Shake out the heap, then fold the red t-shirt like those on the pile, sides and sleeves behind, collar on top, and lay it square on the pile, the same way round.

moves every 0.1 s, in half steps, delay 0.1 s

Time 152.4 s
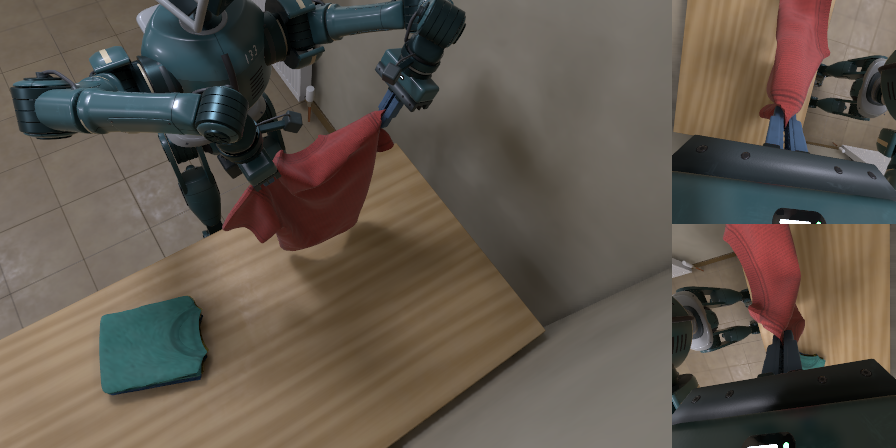C563 R482675360523597513550500413002e401644372 L535675391470594483450500586004e565666460

hold
hold
hold
hold
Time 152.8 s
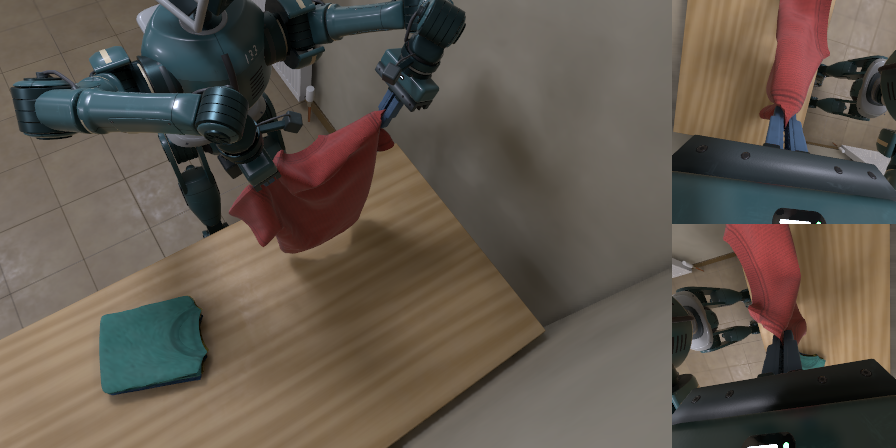C563 R482675360523597513550500413002e401644372 L535675391470594483450500586004e565666460

hold
hold
hold
hold
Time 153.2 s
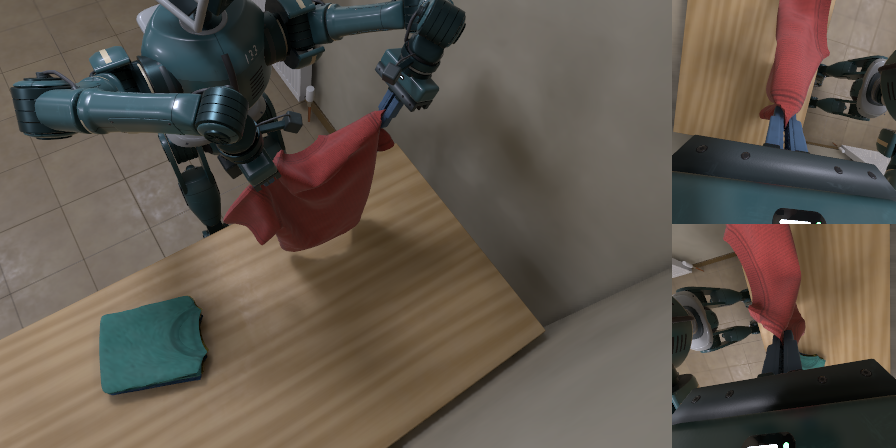C563 R482675360523597513550500413002e401644372 L535675391470594483450500586004e565666460

hold
hold
hold
hold
hold
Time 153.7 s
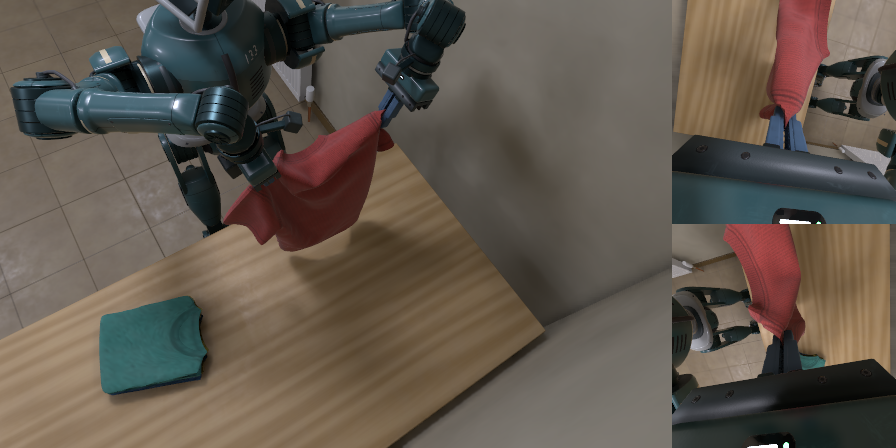C563 R482675360523597513550500413002e401644372 L535675391470594483450500586004e565666460

hold
hold
hold
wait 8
R501494497497500499500 L502494499496500497500
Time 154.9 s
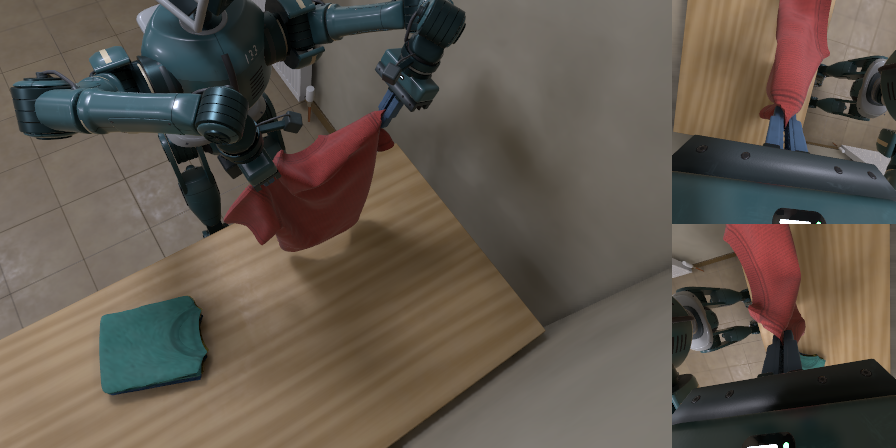C563 R482675360523597513550500413002e401644372 L535675391470594483450500586004e565666460

R503486496492500498500e498488513 L505486497493500495500
R503476494487500493500e495482516 L508476498487500493500
R504470491483500491500 L511468496483500491500
R505462488479500491500 L513462495480502488500
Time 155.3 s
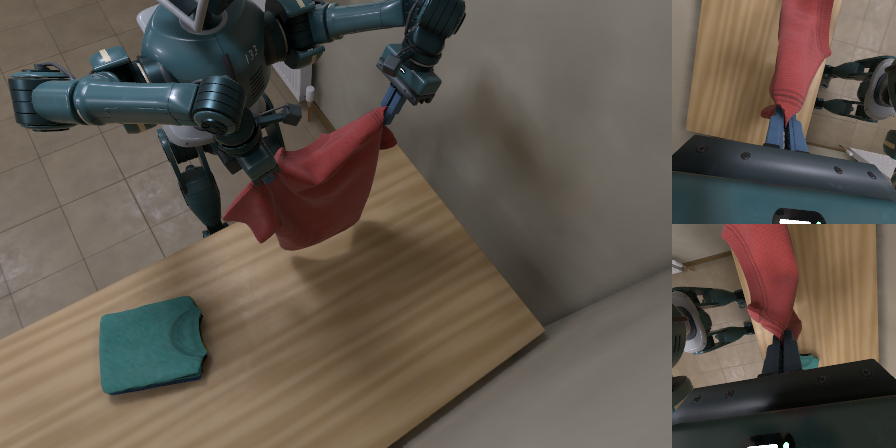C563 R482671358526596506550493413002e400642374 L537671390474594476450508586004e565665461

R507458487476500490500 L514458492479502487500
R508454486475500489500 L516456491476500486500
R508456486475500489500 L516456491476500486500
R507454484474500487500 L516456491476500486500
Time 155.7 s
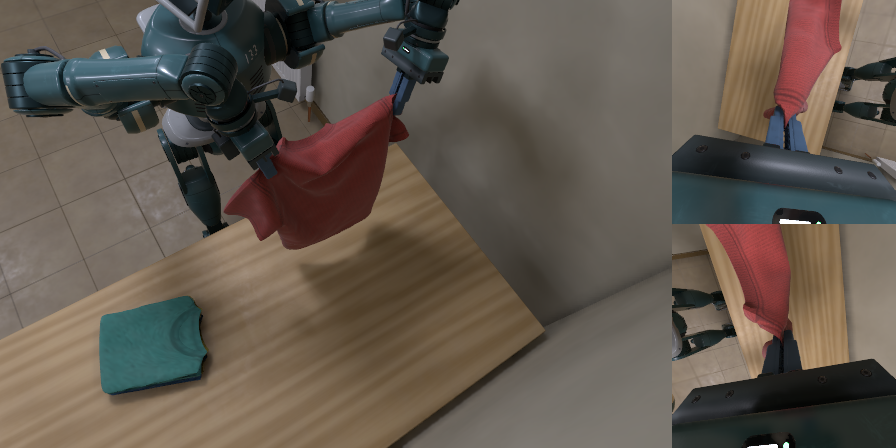C563 R484662356533594490548474416002e399639378 L540662388483591461452527584004e564662464

R508456486475500489500 L517456493479500487500e495484519
R507460487478500489500 L515460494480500488500
R506464490481500490500 L513464495481500490500
R502472492484500493500 L509474495486500492500
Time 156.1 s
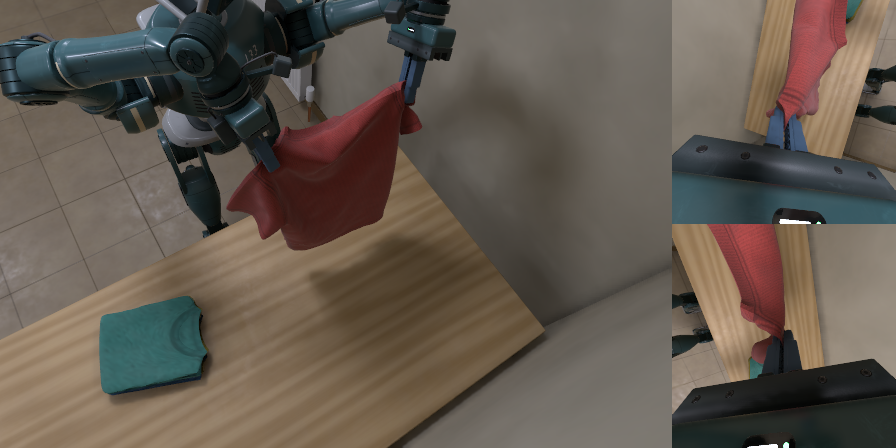C563 R485653353540588474545456422002e397636381 L543653387490584447455544578004e563659467

R502482495491500496500 L507482496490500494500
R501490497496500497500 L503490496
L502496499
hold
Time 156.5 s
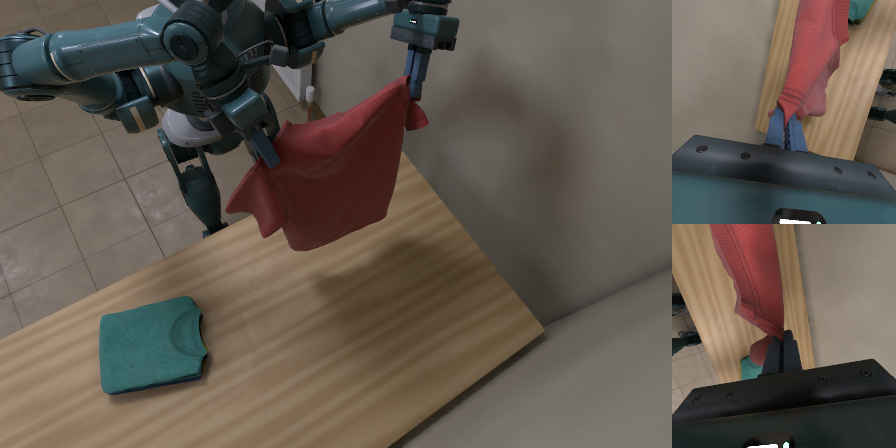C563 R485650352542585469544450425002e396635383 L544650386493581442457550575004e563659468

hold
hold
R524598457511502508500e518524467 L525596458513498507500
R540664429520502512500e536546441 L542662433522498511500
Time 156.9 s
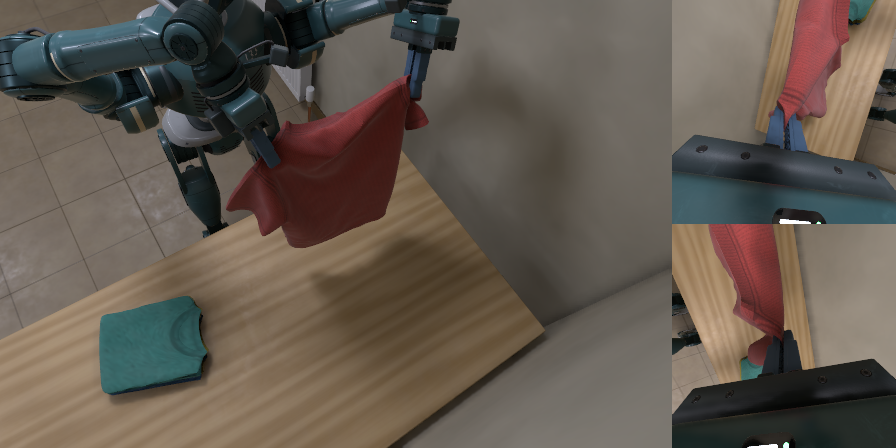C563 R486651351542585469544451425002e396635383 L544651385493581442457550575004e563659468

R518550474506500503500e507512484 L516550475506498503500
R469396552486500492500e464464546 L468394553486500492500
R434432606490500494500 L434432606491500496500
R436578603511500508500 L436578603513500507500
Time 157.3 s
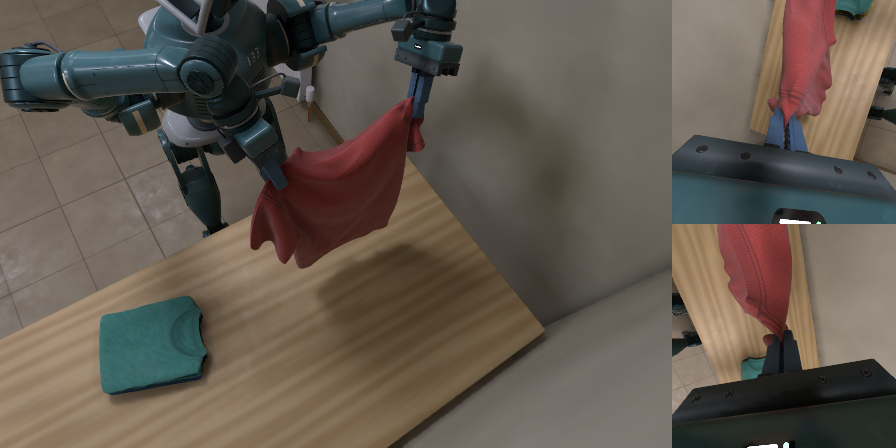C563 R486655351542586470544452424002e397637380 L544654386493583444456548576004e565662468

R485588527514500508500 L487588526513500507500
R531470453496500497500e527496503 L533470452494500497500
R547370421480500488500e569480516 L545372422480500488500
R542450424490500494500e566502490 L543450425493500495500
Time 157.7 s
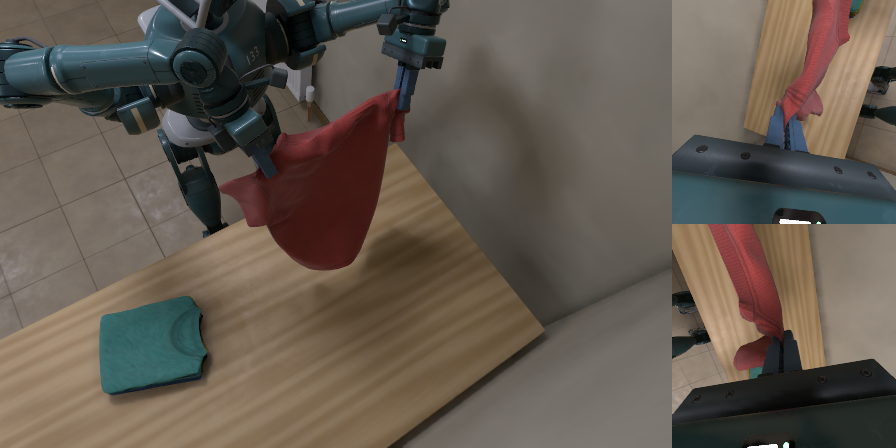C563 R485658353541587471544454423002e391637381 L544658388493583445456547576004e568665473

R540616429515500510500e547542448 L545614429517500509500
R513604479515500510500e501526469 L516602480
R465424564493500495500e455468542 L463426565494500497500
R430392613489500492500 L429394614486500492500
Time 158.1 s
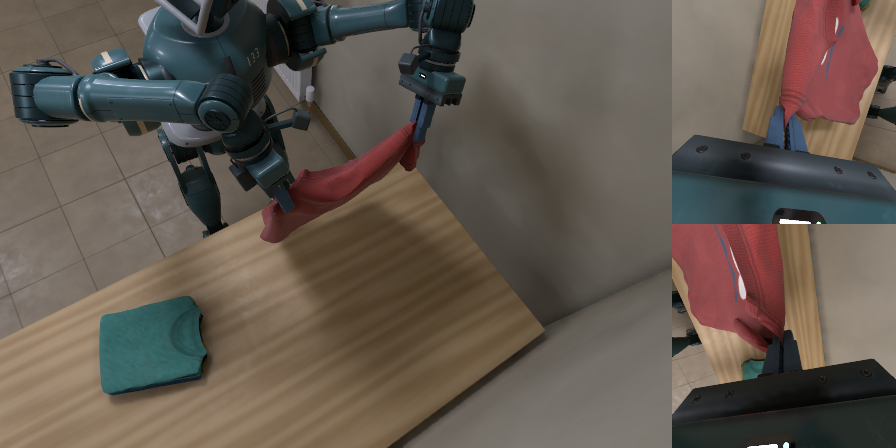C563 R490666344538589475546458421002e400640376 L549666378490586450454541579004e566666465

R438550594507500505500 L440550593506500503500e525532561
R495608507 L498606505514498508500
R545492429496500497500 L548492430495500498500
R551394416479500487500 L550396417479502487500
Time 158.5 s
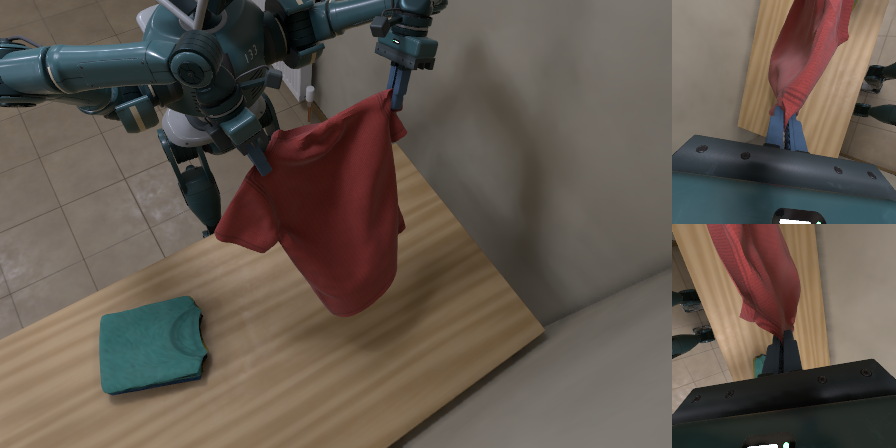C563 R483666356538589474546458422002e389638381 L542665390491585448454543578004e568667475

R528456448e538496499 L529454449485500490500
R516556471497500499500e505510484 L518554471499498498500
R513576479 L516578480504498503500
R505544493 L507544492
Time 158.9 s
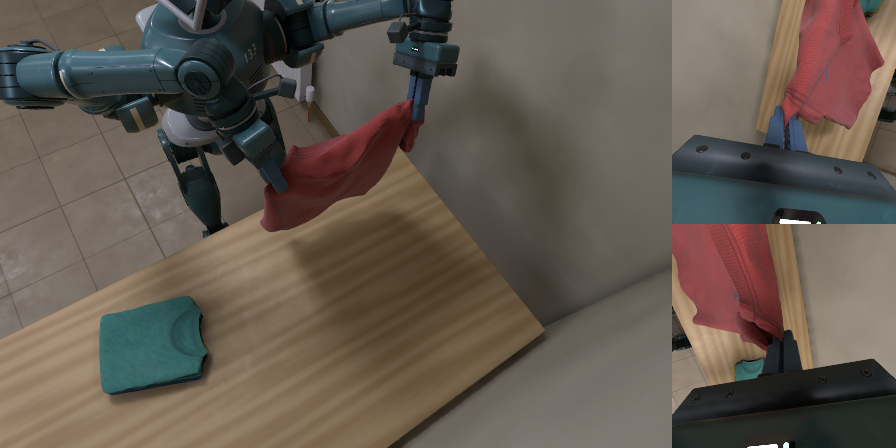C563 R489662345543584467543449426002e396638380 L548662380495581442457551574004e566664467

L497512504
R496502505
hold
hold
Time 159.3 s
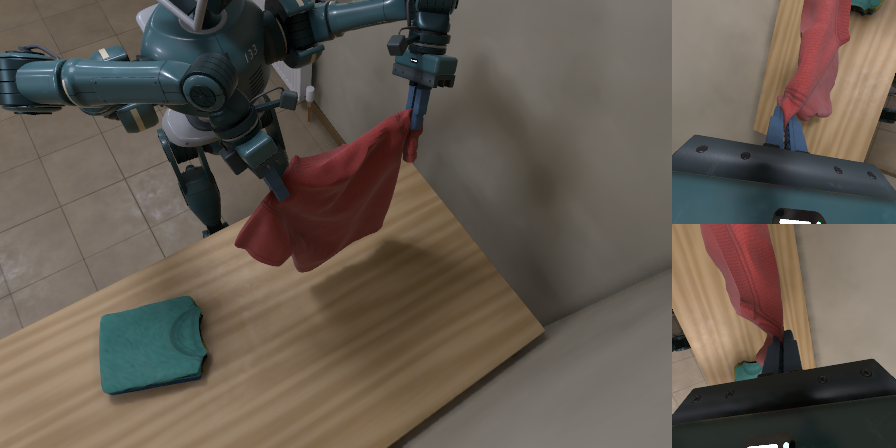C563 R489665345543584467543449426002e395639378 L548664380495581442456551574004e568667469

hold
hold
hold
hold
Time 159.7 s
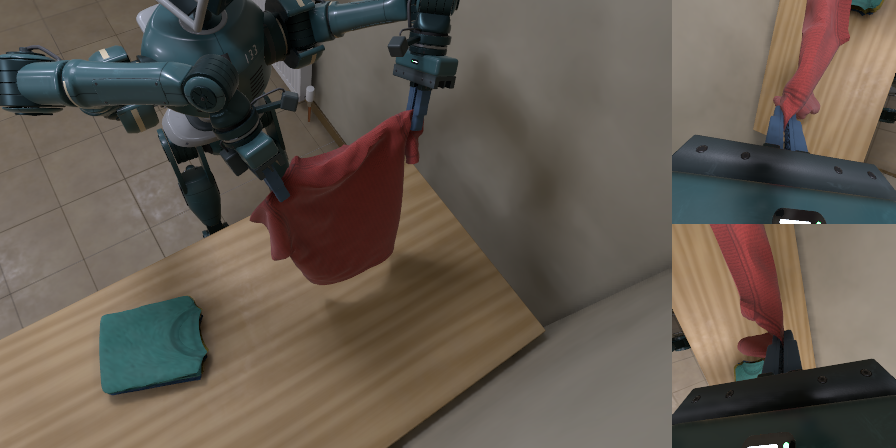C563 R489665345543584468543449425002e395639378 L548665380495581442456551574004e568667468

hold
hold
hold
hold
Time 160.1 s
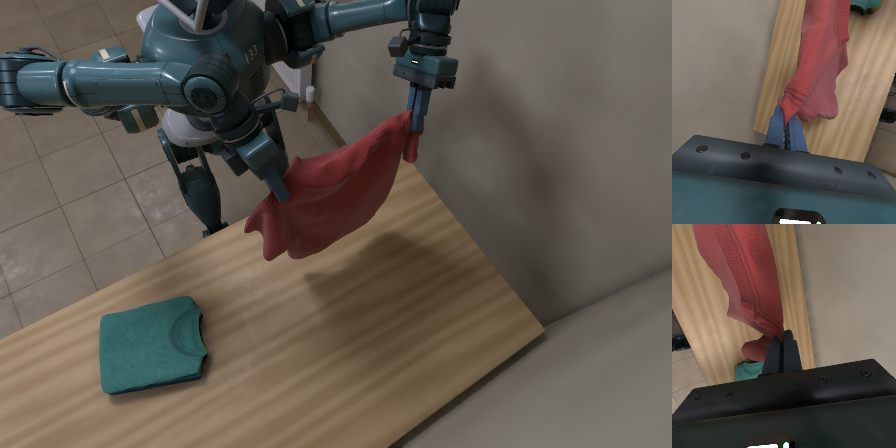C563 R489665345543584468543449425002e395639378 L548665380495581442456550574004e568667468

hold
hold
hold
hold
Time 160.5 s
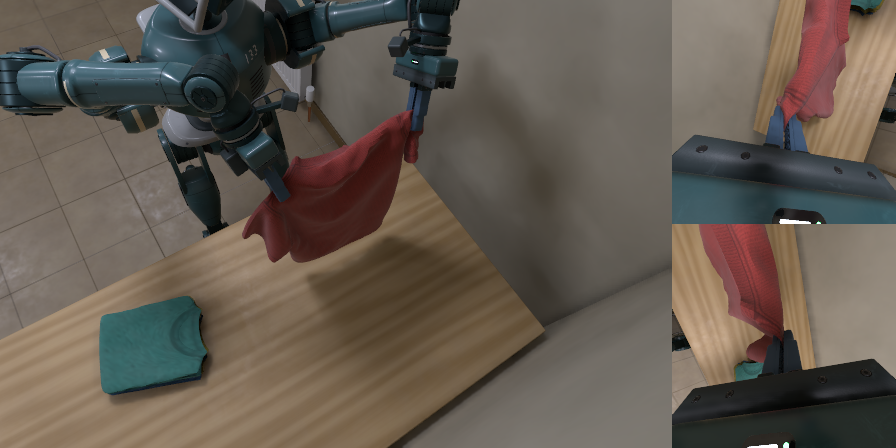C563 R489665345543584468543449425002e395639378 L548665380495581442456550575004e568667468

hold
hold
hold
hold
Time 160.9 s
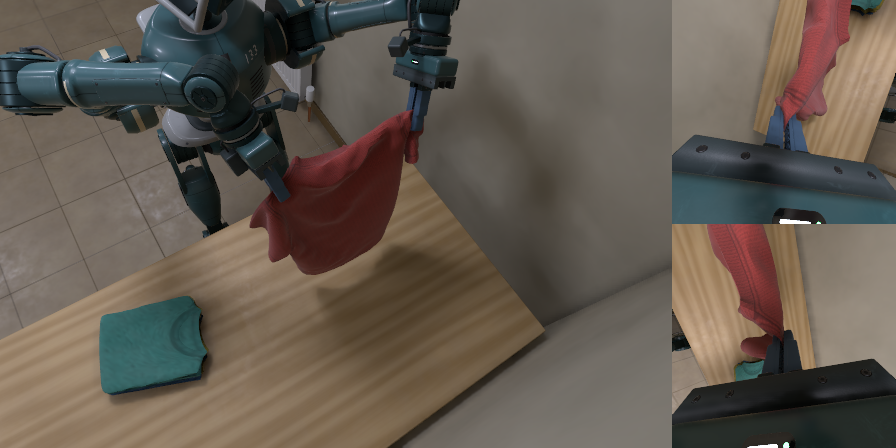C563 R489665345543584468543449425002e395639378 L548665380495581442456550575004e568667468

hold
hold
hold
hold
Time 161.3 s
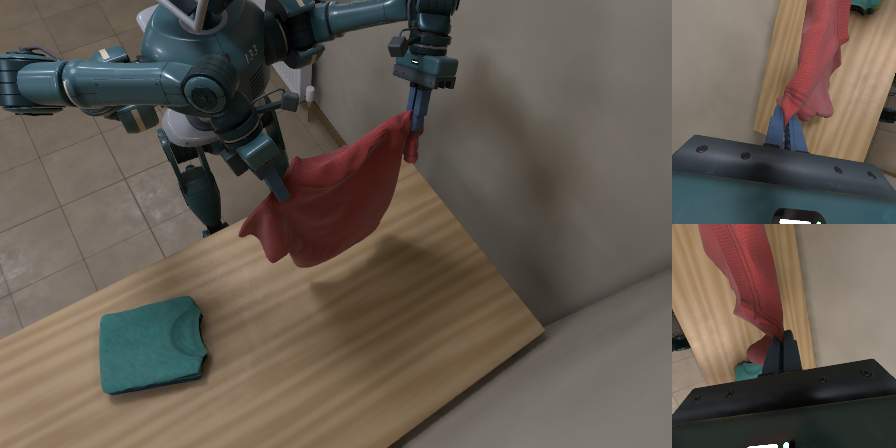C563 R489665345543584468543449425002e395639378 L548665380495581442456550575004e568667468

hold
hold
hold
hold
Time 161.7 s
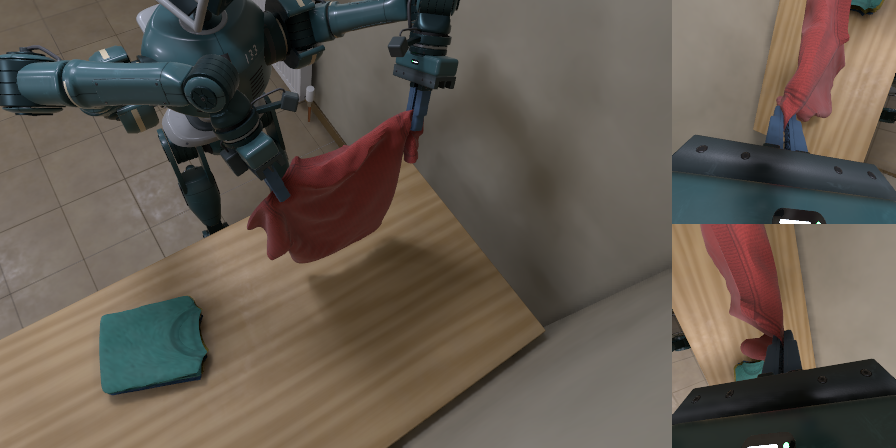C563 R489665345543584468543449425002e395639378 L548665380495581442456550575004e568667468

hold
hold
hold
hold
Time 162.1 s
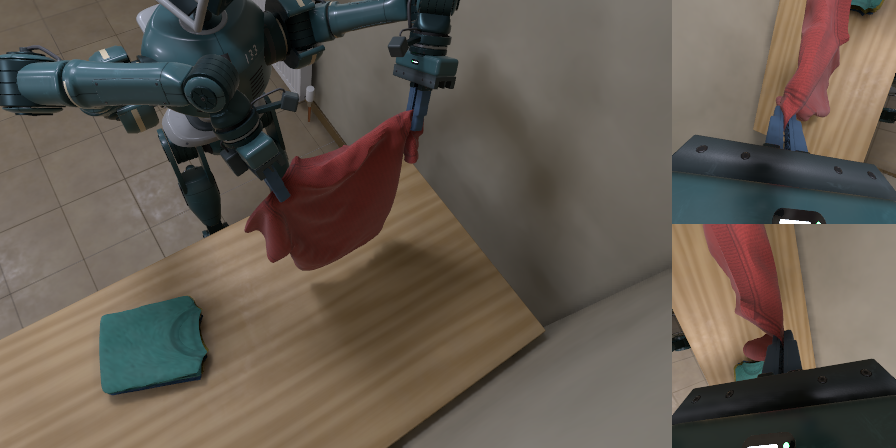C563 R489665345543584468543449425002e395639378 L548665380495581442456550574004e568667468

hold
hold
hold
hold
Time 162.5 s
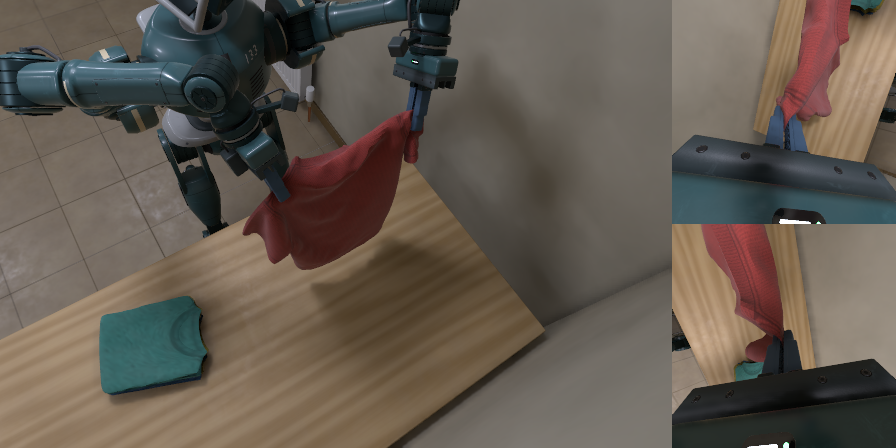C563 R489665345543584468543449425002e395639378 L548665380495581442456550574004e568667468

hold
hold
hold
hold
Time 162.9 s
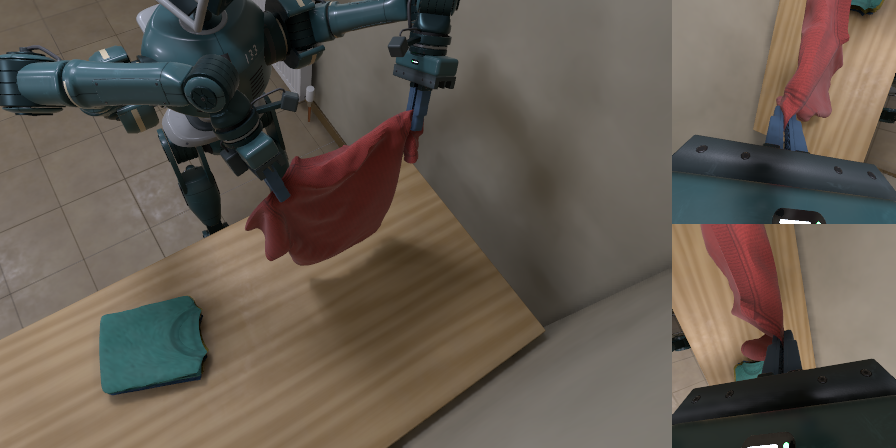C563 R489665345543584468543449425002e395639378 L548665380495581442456550574004e568667468

hold
hold
hold
hold
